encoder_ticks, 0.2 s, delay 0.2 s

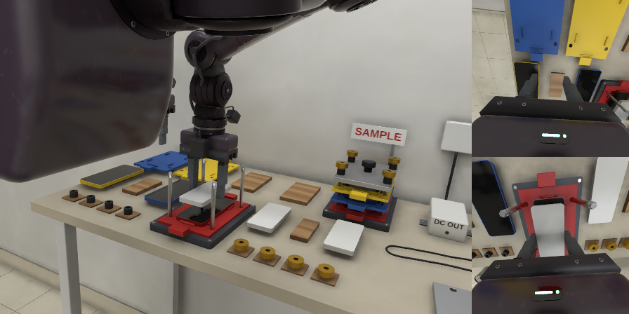R joints 101 9 -115 97 -65 8 -3, 428 6 71, -1 0 -100, 0 -100 0, 55. L joints 108 36 -126 80 -67 19 -47, 568 264 114, 0 -1 -100, 0 -100 1, 52. Torso joints 742. Base. Camera -201 -371 354, 86 43 -28, 46 -89 6
3196,2146,737,3149,1304,2139,2018,55,3281,2454,614,2954,1283,2262,1519,52,742,0,0,2048

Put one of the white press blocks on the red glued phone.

3183,2144,728,3145,1314,2125,2016,45,3192,2446,614,2822,1318,2258,1422,52,742,0,0,2048
